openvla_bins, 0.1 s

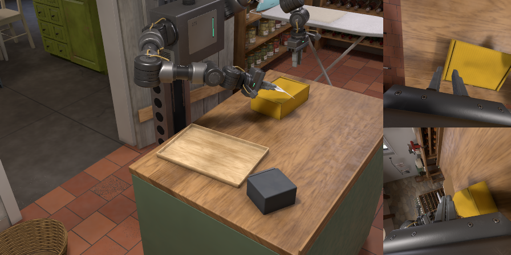R 326 -165 1599, 88 12 45, -32 86 39, 0. L 483 -296 1822, 8 86 51, -68 42 -60, 24. Base. Camera 920, -4 -84 -54

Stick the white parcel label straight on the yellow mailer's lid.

133 120 143 127 116 120 0 128 128 128 128 128 128 57 128 128 128
